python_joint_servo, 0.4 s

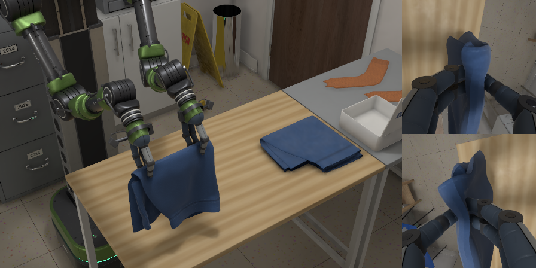R joints -10 34 94 -12 -70 -168, 749 -132 1101, 33 1 -95, -94 7 -32, 3, tips 0 -19 144, 12 1 147, -12 2 146. L joints -19 37 89 -18 -70 -161, 747 45 1101, 32 -1 -95, 95 5 32, 5, tips 0 20 145, 12 -3 146, -12 -3 146. Torso joints 659. Base. Camera 1819 -650 2158, -66 43 -62, 55 83 -1
right.servo_j([-0.175, 0.590, 1.646, -0.203, -1.221, -2.924])
right.gripper.move(0.003)
right.move_thumb(0.000, -0.019, 0.144)
right.move_index(0.012, 0.001, 0.147)
right.move_middle(-0.012, 0.002, 0.146)
left.servo_j([-0.325, 0.639, 1.558, -0.319, -1.219, -2.809])
left.gripper.move(0.005)
left.move_thumb(0.000, 0.020, 0.145)
left.move_index(0.012, -0.003, 0.146)
left.move_middle(-0.012, -0.003, 0.146)
torso.move(0.659)
base.move(0.000, 0.000, 0.000)

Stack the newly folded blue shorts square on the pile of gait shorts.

right.servo_j([-0.179, 0.591, 1.647, -0.209, -1.222, -2.921])
right.gripper.move(0.000)
right.move_thumb(0.000, 0.005, 0.133)
right.move_index(0.012, -0.019, 0.136)
right.move_middle(-0.012, -0.015, 0.136)
left.servo_j([-0.320, 0.637, 1.565, -0.316, -1.219, -2.812])
left.gripper.move(0.000)
left.move_thumb(0.000, -0.005, 0.133)
left.move_index(0.012, 0.015, 0.136)
left.move_middle(-0.012, 0.015, 0.136)
base.move(0.000, 0.011, 0.000)
